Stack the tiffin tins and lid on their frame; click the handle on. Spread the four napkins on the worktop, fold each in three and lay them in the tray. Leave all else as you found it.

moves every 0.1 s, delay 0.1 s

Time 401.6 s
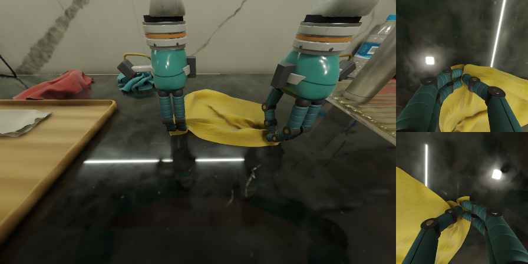C542 R540546301500600499524499403000t500493647i512508648m488507647e606466275 L489548310500600499500501600000t500509646i512493647m488495647e419474287 E500542

R501504500t500507497i500494498m500496498 Lt500500499i500506499m500500499
Rt500515493i500488495m500490495 Lt500495498i500504498m500505498
R501503500t500522488i500482492m500485492 Lt500487494i500509495m500511495
Rt500525486i500481491m500482491 Lt500479490i500514493m500516493
Ri500481491 L499503500t500478488i500516492m500517492
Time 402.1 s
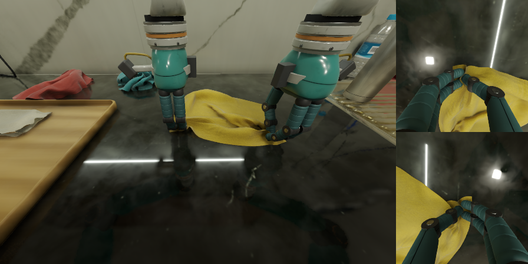C542 R540546301500600499524499403000t500494647i512506647m488505647e606466275 L489548311500600499500501600000t500507645i512496646m488495647e420473287 E500542

Rm500483491
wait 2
R501493500500503500500 L499493499500501500500
R501483501500506500500 L498484499500502501500
R500477503500506500500 L499477501501502500500
R499480501500506500500 L499479500500502500500
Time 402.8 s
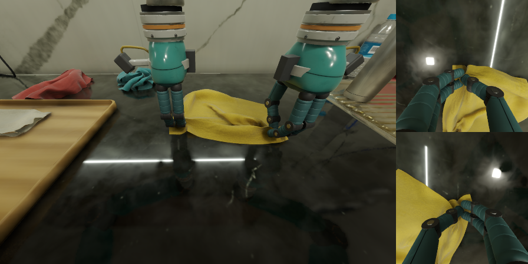C542 R540542301500600499519499402000t500494646i512506647m488505647e607464274 L488544310500600499501501600000t500506645i512496646m488496646e419471287 E500542

R500488501 L499488499
hold
L500501500500500500500
hold
hold
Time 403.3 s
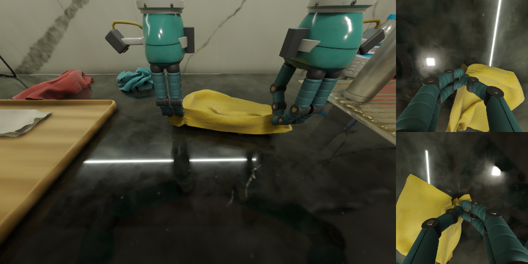C542 R540537302500600499514499401000t500494646i512506647m488505647e607461274 L488538310500600500503500600000t500506645i512496646m488496646e418468287 E500542

hold
hold
R499502500
hold
R500501500
hold
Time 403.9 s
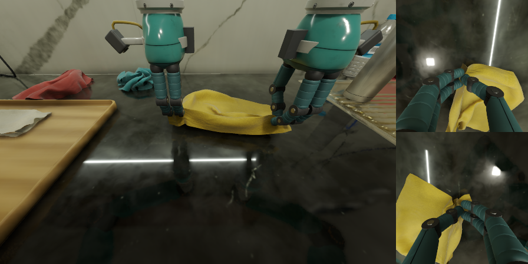C542 R540537302500600500514499401000t500494646i512506647m488505647e607462274 L488538310500600500503500600000t500506645i512496646m488496646e418468287 E500542

hold
R500496503500501500500 L499496502
R499491506 L498491505
R497485509500501500500 L497486508
R497481512500501500500 L495482510
R496476516500502500500 L494476513
R496472519500502500500 L494472515500499500500
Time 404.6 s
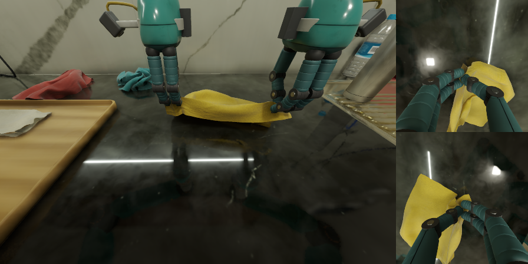C542 R539531306500600500513500401000t500494646i512506647m488505647e605459275 L487532314500600500503500600000t500506645i512496646m488496646e417465287 E500542

R495471520500502500500 L493470516
R495471520500502500500 L492471516
R496470520500503500500e488484505 L493471516
R496470520500503500500 L493471516500499500500
R496470520500502500500 L493470516
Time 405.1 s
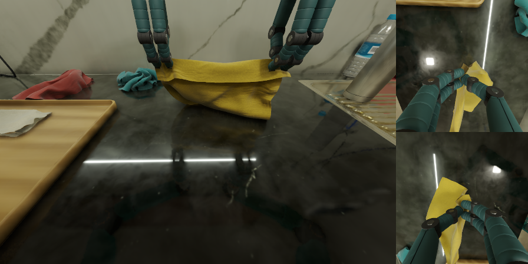C542 R537515317500600500508500400000t500494646i512506647m488505647e600452277 L483516322500600500502500600000t500506645i512496646m488496646e417457286 E500542

R496471519500502500500 L493470515
R495470519501502500500 L493471516
R495470520501502500500 L493471516
R495470520500503500500 L493470516501499500500
R496471519 L493471515
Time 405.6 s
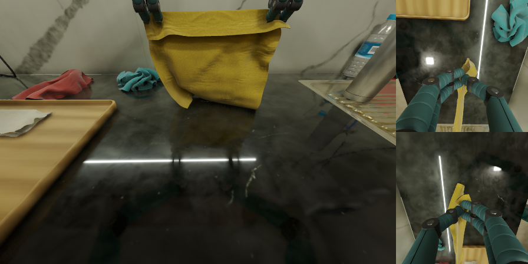C542 R534500327500600500504500400000t500495646i512506647m488505647e592445280 L479501330500600499501501600000t500506645i512496646m488496646e420449286 E500542

R497475517500502499500 L494475513
R498480514e484488502 L495480511
R499485511501501500500 L496485509
R500489507501501500500 L497489507
R500494504 L498494503
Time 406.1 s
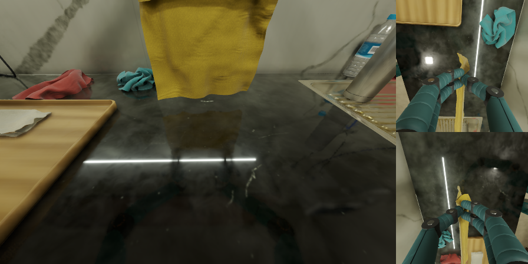C542 R532485337500600500501500400000t500495646i512506647m488505647e582439282 L476486338500600500500500600000t500506645i512496646m488496647e424443286 E500542

hold
hold
hold
hold
hold
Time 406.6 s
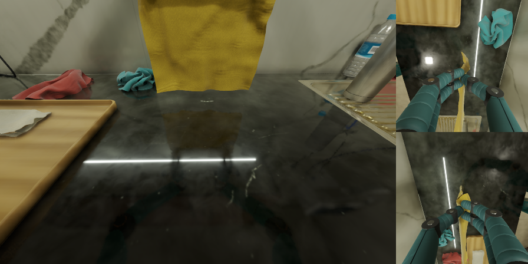C542 R532483338500600500500500400000t500495646i512506647m488505647e581439283 L476485339500600500501500600000t500506645i512496646m488496647e425442286 E500542

hold
hold
hold
hold
hold
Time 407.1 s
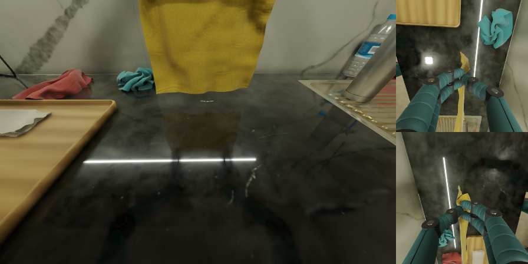C542 R532483338500600500500500400000t500495646i512506647m488505647e581439283 L476485339500600500501500600000t500506645i512496646m488496647e425442286 E500542

hold
hold
hold
hold
hold
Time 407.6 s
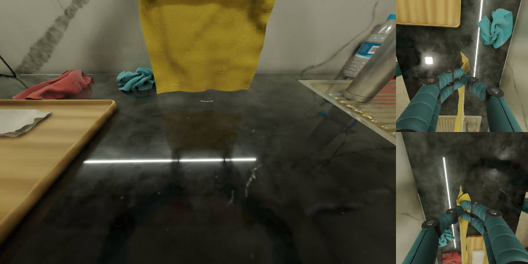C542 R532483338500600500500500400000t500495646i512506647m488505647e581439283 L476485339500600500501500600000t500506645i512496646m488496647e425442286 E500542

hold
hold
hold
hold
hold
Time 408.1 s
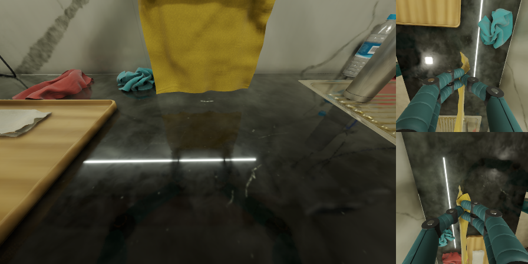C542 R532483338500600500500500400000t500495646i512506647m488505647e581439283 L476485339500600500501500600000t500506645i512496646m488496647e425442286 E500542

hold
hold
hold
hold
R501503504 L499502505
R501505509 L498504510
